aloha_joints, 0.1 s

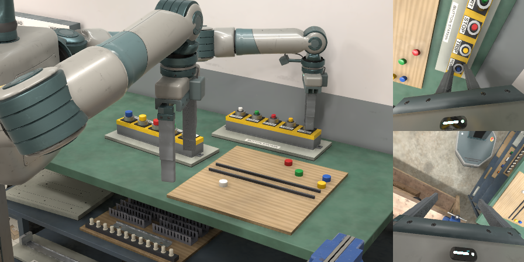R joints 113 39 -87 115 -66 98 -102, 495 -166 311, 0 0 -100, 0 100 0, 128. L joints 79 56 -71 50 79 -93 3, 664 657 81, 0 0 -100, -17 98 0, 32. Torso joints 707. Base. Camera 807 -1221 820, -24 89 -38, 97 25 0
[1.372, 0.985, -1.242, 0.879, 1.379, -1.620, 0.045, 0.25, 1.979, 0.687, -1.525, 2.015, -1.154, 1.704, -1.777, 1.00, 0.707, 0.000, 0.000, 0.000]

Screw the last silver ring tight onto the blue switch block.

[1.373, 0.987, -1.244, 0.880, 1.382, -1.619, -0.515, 0.00, 1.979, 0.686, -1.525, 2.016, -1.153, 1.704, -1.776, 1.00, 0.707, 0.000, 0.000, 0.000]
